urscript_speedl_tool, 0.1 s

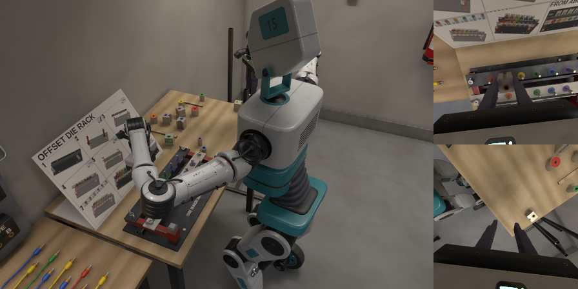R 156 811 1413, 0 100 0, -36 0 93, 48. L -265 886 860, 0 100 0, 39 0 92, 38. Base. Camera 1004, -1 63 77, 100 1 0

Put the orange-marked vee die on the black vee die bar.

speedl(in_tool([0.000, 0.000, 0.000, 0.00, 0.00, 0.00]), a=5) # right
rq_move(160) # right
speedl(in_tool([0.002, -0.001, 0.069, 0.00, 0.00, 0.00]), a=5) # left
rq_move(200) # left
set_base([0.000, 0.000, 0.00])
